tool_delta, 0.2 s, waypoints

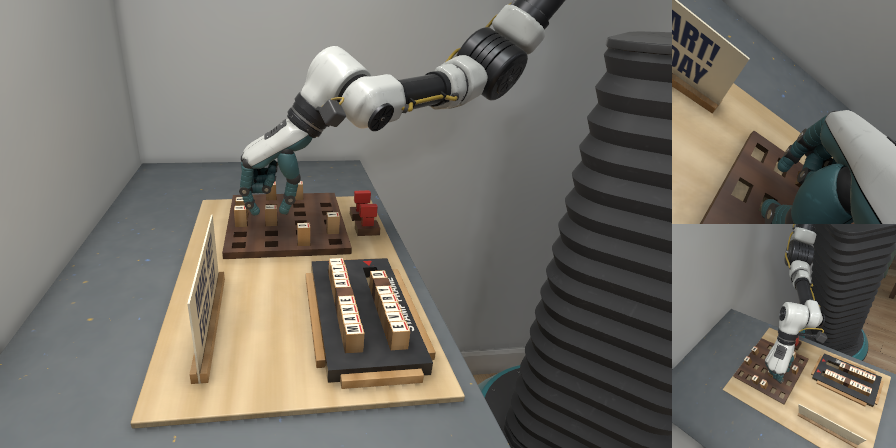R -97 306 666, -1 100 0, -99 -1 -13, 17, tips 15 25 124, 15 69 125, 7 43 74, -10 41 66, -22 39 60. Base. Camera 387, 1 45 89, 100 -3 0

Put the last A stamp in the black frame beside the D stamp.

R463533501500500500501t500500500i499500500m500500500r500500500l500500500 B500500500
